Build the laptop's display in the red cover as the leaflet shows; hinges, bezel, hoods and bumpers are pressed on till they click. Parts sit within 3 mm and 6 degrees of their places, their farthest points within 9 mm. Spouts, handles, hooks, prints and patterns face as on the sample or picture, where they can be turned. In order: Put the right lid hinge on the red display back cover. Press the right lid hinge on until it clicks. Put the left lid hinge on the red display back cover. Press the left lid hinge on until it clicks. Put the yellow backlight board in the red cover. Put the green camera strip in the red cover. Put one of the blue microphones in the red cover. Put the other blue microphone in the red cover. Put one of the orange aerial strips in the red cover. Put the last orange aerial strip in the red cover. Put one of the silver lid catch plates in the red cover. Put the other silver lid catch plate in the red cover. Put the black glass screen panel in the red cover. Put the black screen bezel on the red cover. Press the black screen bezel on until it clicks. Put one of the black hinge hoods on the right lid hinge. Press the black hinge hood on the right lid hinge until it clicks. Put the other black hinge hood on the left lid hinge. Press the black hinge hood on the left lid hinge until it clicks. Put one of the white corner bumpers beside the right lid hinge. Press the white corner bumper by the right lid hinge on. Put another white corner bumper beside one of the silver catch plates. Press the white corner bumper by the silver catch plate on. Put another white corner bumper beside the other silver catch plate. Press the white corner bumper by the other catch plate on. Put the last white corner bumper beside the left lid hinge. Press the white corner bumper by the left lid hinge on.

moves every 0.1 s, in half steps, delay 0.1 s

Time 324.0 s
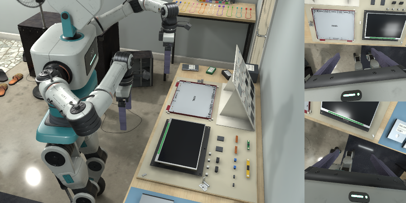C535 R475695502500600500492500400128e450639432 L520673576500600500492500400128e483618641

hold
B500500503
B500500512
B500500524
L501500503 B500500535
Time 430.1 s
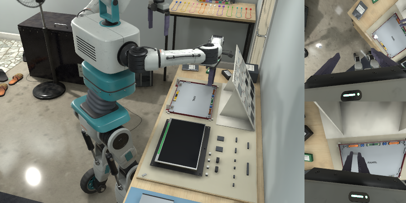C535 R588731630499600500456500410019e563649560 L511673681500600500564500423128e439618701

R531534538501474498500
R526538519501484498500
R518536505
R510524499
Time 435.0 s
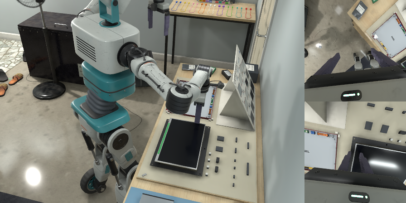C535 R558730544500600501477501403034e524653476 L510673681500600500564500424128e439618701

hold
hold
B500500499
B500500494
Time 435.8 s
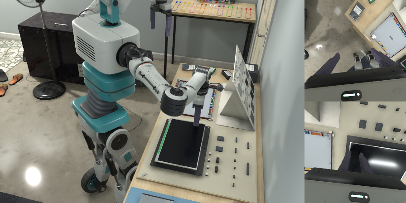C535 R555730537500600500473500404034e519653472 L515673678500600500561500421128e445618701

L501500498 B500500444
B500500437
R498500499500502500500 L501500498 B500500431
B500500427
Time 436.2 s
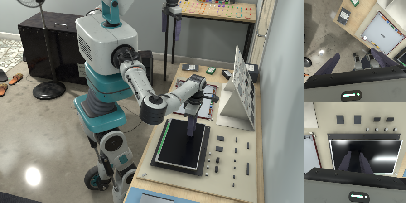C535 R546730518500600500457500410034e499653460 L530673664499600500547500411128e465618698

B500500424
B500500423
B500500425
B500500428
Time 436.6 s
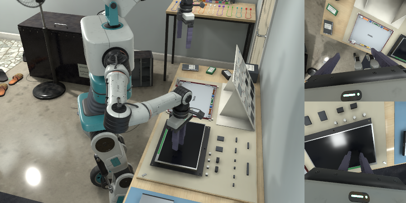C535 R528730495500600500437500422034e468653450 L547673640499600500525500403128e491618689

R500500500 B500500432
B500500438
B500500445
B500500454
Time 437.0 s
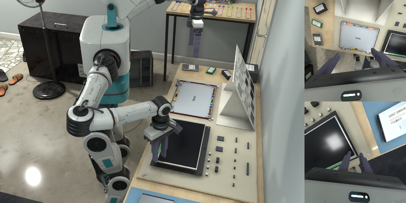C535 R507730478500600500422500437034e440653446 L556673616499600500504500400128e512618675

R502500501 B500500464
L501500503 B500500474
B500500485
R502500501500498500500 L501500503
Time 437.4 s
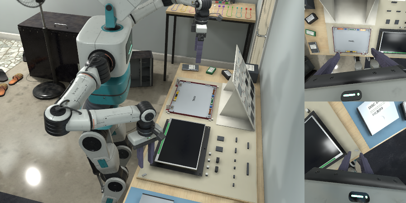C535 R495730471500600500415500447034e424653447 L559673602500600500492500400128e523618666

L499500502
hold
hold
hold
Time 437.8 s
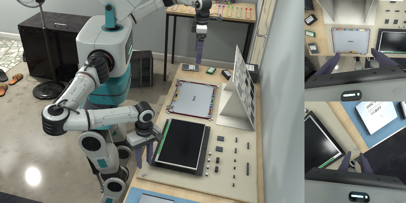C535 R494730470500600500415500447034e423653447 L559673601500600500491500400128e523618666

R500518500
R499536502
R499540502
R500534500
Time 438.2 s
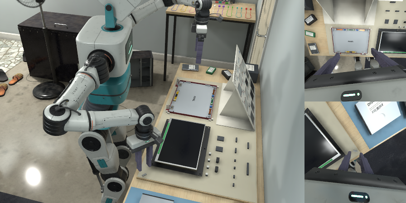C535 R494735471500600500415500447034e424653447 L559673601500600500491500400128e523618666

R501524498
R500514500
R500506500
R500502500
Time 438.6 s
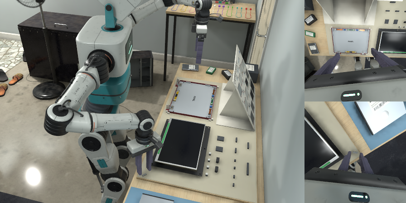C535 R494740471500600500415500447034e426652446 L559673601500600500491500400128e523618666

R500502500
hold
hold
hold
R499510502500502500500
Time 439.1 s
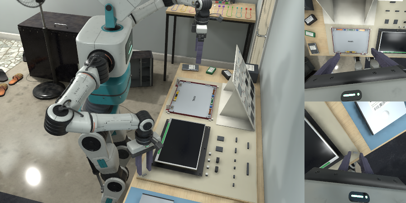C535 R494740471500600500415500447034e426652446 L559673601500600500491500400128e523618666

R498520503500504500500
R499522502
R500518500
R500510500
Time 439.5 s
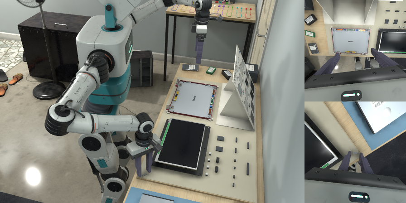C535 R494743471500600500414500449034e427652446 L559673601500600500491500400128e523618666

hold
hold
R500500500500500500481
hold
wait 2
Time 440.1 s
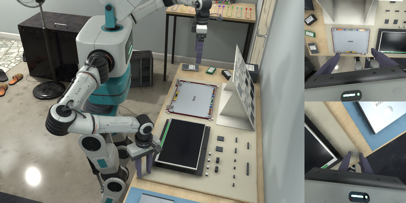C535 R494745471500600500414500449033e427652446 L559673601500600500491500400128e523618666

hold
hold
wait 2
R500482500 L500500504
R501462503 L497500510
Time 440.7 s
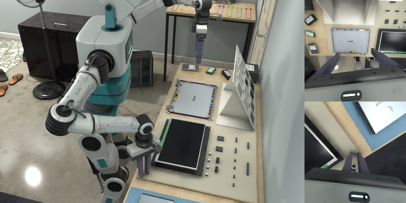C535 R494744471500600500414500449019e427652446 L559673601500600500491500400128e523618666

R509440512500498500500 L495500518
R520432525500494500500 L494500522
R541454550500488500500 L494500524
R559484574500484500500 L494500524
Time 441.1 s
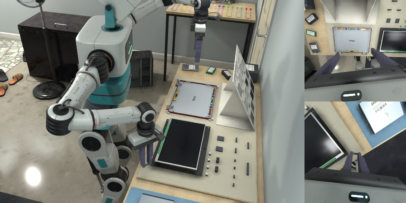C535 R497732475501600500416500446019e427652446 L558673605500600500491500400128e522618669

R567498581500482500500 L496500523
R569500582502482501500 L494500522
R566500583502484501500e627482511 L492500523e495502513
R566500583501482498500 L494500524e489500519
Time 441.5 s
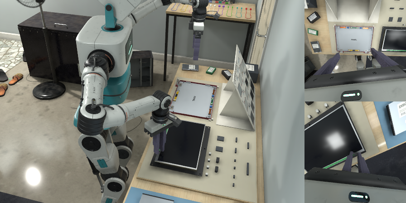C535 R511731493499600500424499435019e453650444 L557673610500600500491500400128e520619674

R567500581501482498500 L495500525
R566500583501482498500 L494500524
R566500583501482498500 L492500523
R567500581501482498500 L492500523
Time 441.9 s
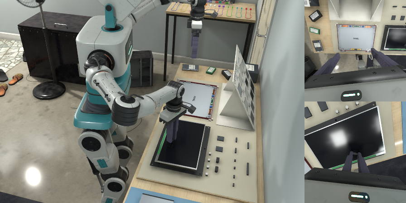C535 R526731512500600499434499425019e479647452 L555673616500600500491500400128e518619679

R567500581503482499500 L494500522
R566500583503482499500e583494569 L494500522
R569500582501482498500 L494500522
R567500581499482497500 L494500524
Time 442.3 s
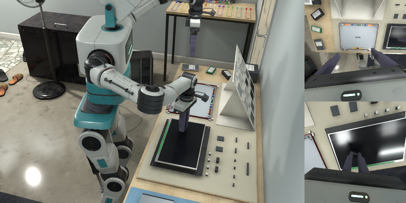C535 R541731530499600500445500417019e500646466 L554673621500600500491500400128e515620683

R565500580501482498500 L494500524
R567500581501482498500 L494500522
R567500581501482498500 L494500522
R567500581501482498500 L494500524
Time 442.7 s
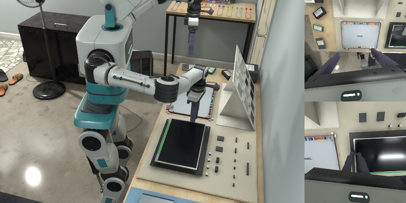C535 R555731548499600500457500410019e514648485 L552673626500600500491500400128e513621687

R567500581501482498500 L494500524
R566502578499482497500 L494500524
R563516567499484497500 L494500524
R558530553501488498500 L494500522
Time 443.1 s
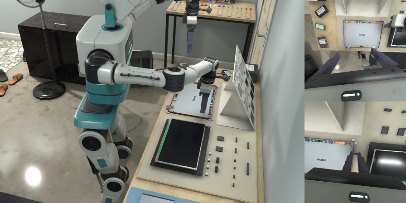C535 R569731567499600500470499405019e522651507 L551673631500600500491500400128e510622691

R543538526501494498500 L496500516
R525536505 L496500511
R512526495
R506516497 L499500502
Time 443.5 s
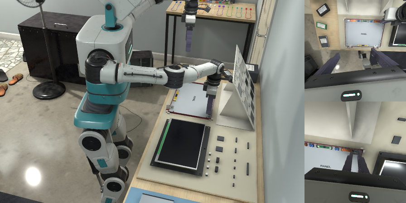C535 R577739572499600500473500404019e523656522 L550673634500600500491500400128e508624694

R504508497 L499500502
R502504497
hold
hold
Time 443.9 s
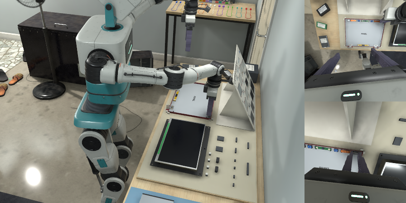C535 R578741571500600500473500404019e523658523 L550673635500600500491500400128e508624694

hold
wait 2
R499508502
R496514503
R497514501
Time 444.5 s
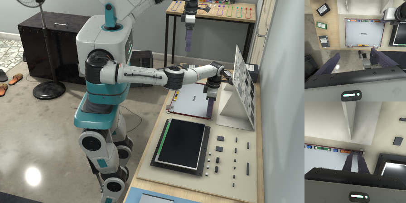C535 R577742572500600500473500404019e523658523 L550673635500600500491500400128e508624694

R500510500
R500506500
R500502500500500500510
R500502500500500500503
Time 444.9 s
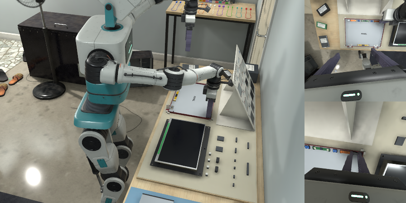C535 R577743572500600500473500404019e522659523 L550673635500600500491500400128e508624694

hold
hold
hold
hold
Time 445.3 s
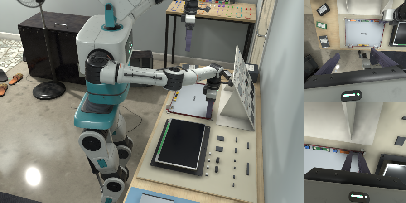C535 R577743572500600500473500404022e522659523 L550673635500600500491500400128e508624694

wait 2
R500482500
R498458499
R490434490 L498506487
R479426477 L497516469500502500500
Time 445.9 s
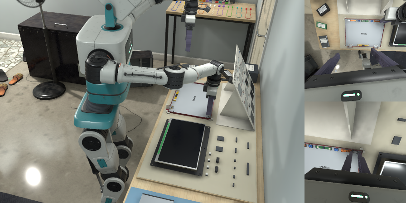C535 R577737571500600500473500404022e523657522 L550673634500600500491500400128e508624694

R462450453 L496532438500504500500
R443482434 L495544415498504499500e534496455
R438496422e475480397 L494550405497504501500e539498446
R441498421502498501540 L492548404497506501500e542504441
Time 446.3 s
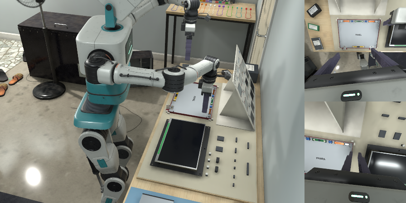C535 R567728560501600500473500404022e521650505 L549681620500600500489500401128e514623688

R446498424502498501540 L491548406496506500500e541506436
R450500422501500503540 L492550404e538508432
R457498421502500501540 L494550405497504501500
R460498420502500501540 L494548405496506500500
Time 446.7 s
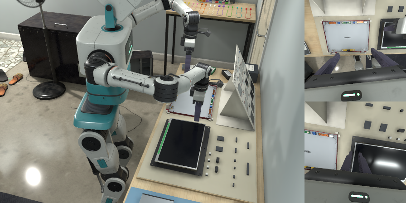C535 R556728542501600501474502403037e513647484 L547692598499600498485498401128e523624673

R461498418502500501540 L494548405497506498500
R460496420502500501540 L491548406497504498500
R460496420502500501540 L492550404497504501500
R461498418502500501532 L494550405497506501500e514520414
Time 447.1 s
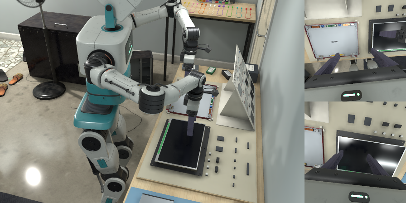C535 R547727524501600503474504403107e501646467 L546703577499600497481497402128e530629655

R461498418 L494550405497506498500
R460496420502500501500 L491548406497504498500
R462496421 L493550407496504500500
R462496421503500499500 L495550406496506500500
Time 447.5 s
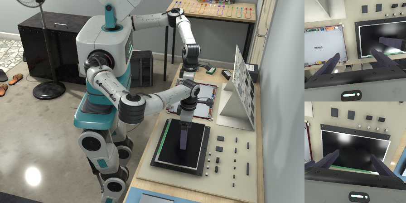C535 R539726506502600505474505404128e485647454 L544714556498600495478495403128e533635635

R462500424e424500469 L494550409
R466504430 L493548418498504499500
R478516453 L498544446
R489526478 L500540475
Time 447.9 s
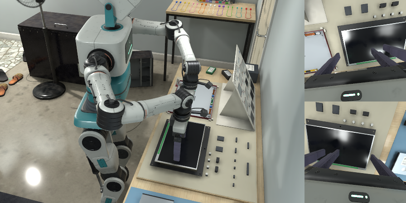C535 R531727490502600507474507404128e468647447 L543725537498600494474494404128e529644615

R497522494 L502528492
R499514497500500500500 L501516498
R500508500 L501508498
hold
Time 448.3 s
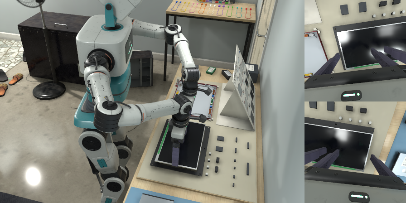C535 R530731489502600507474507404128e466649446 L543731535498600494474494404128e528648611

L502500501
hold
R500500500
L500500500
R500502500 L500502500
R502510501 L499512502
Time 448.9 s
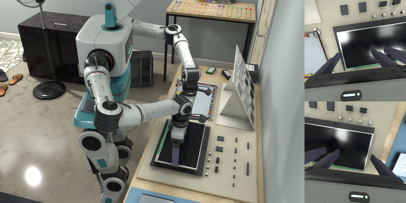C535 R530731489502600507474507404128e466649446 L543731535498600494474493404128e528648611

R503520504 L499520502
R502518508 L499518497
R501512510 L497512494
R502506508 L496506491498502499500
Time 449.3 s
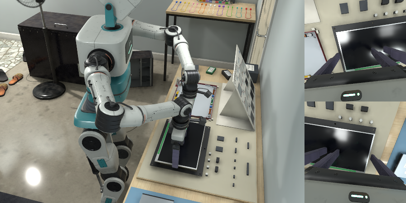C535 R531734490502600507474507404128e467650447 L543734535498600494474494404128e528650611

R502502508 L498502492
hold
hold
R502484505 L499484497
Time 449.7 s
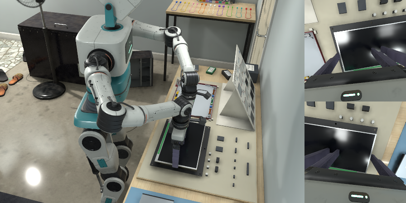C535 R531735491502600506474506404128e468650447 L542735534499600494474494404128e527651610

R503470511 L501470503
R511472538 L507472529
R519482568 L513484558
R526490585 L521492576
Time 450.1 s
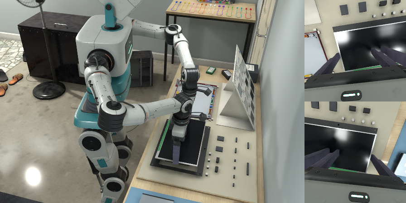C535 R532731494502600506474506404128e470649448 L543731537499600494474494404128e529648613

R525496590 L521496581
R524498592503500499500 L521496581499500502500
R524496592 L522496583
R526496593 L522498583
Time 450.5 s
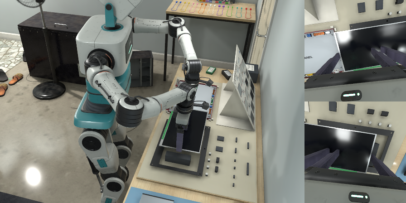C535 R536730512501600506474506404128e484649454 L548730555499600493474493404128e533645631

R526498593 L522498583
R526498593 L522498583
R524496592e566478562 L522498583e493490570
R524496592 L522498583
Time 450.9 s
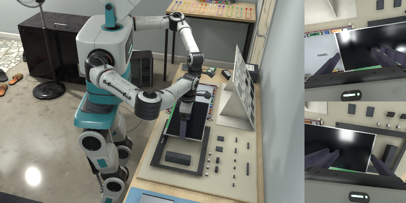C535 R542730531501600506474506404128e499650465 L553730574498600493474493404128e534644648

R526496593 L520496582
R526496593 L522498583
R524496592 L523498582
R524498592 L522498583
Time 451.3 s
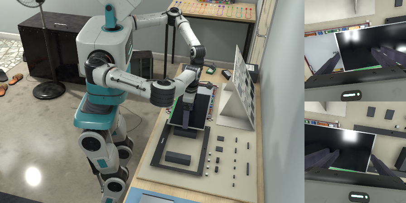C535 R547730550501600506474506404128e511648481 L558730593498600493474493404128e531643664

R524498592 L522498583
R524496592 L522498583e474494554
R524496592 L522498583
R524498592 L522496583
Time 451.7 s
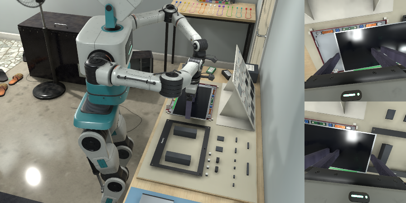C535 R552730569501600506474506404128e519650498 L563731612498600493474493404128e525643677

R524502589 L521502581
R519518573 L517520564
R514534553 L512536544
R508536530 L504536521
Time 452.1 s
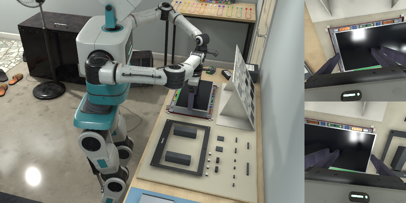C535 R556732586501600506474506404128e523652515 L568732629498600493474493404128e520645687

R504528514 L501528503
R502516505 L500516496
R500508504 L498508495
R500504504 L498504495
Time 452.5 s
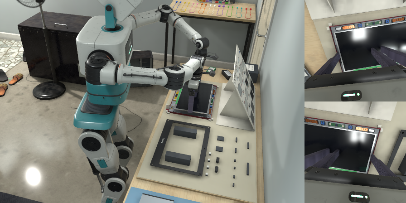C535 R557739589502600506474506404128e523656520 L569739632498600493474493404128e519648687

L498502495
hold
hold
R503504504 L500504496
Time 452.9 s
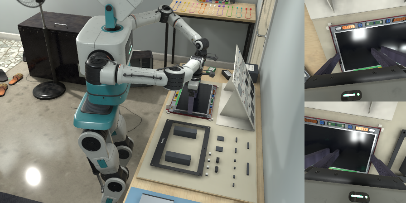C535 R557740589502600506474506404128e523657520 L568740632498600494474493404128e519648687

R503512504 L500512496
R500512504 L500512496
R500508504 L498508495
R500506504 L498506495
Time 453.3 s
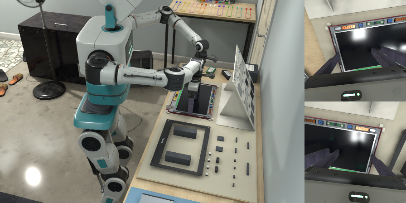C535 R557742590502600506474507404128e523658520 L569742632498600494474493404128e520649687

R501506503 L498508495
hold
hold
hold
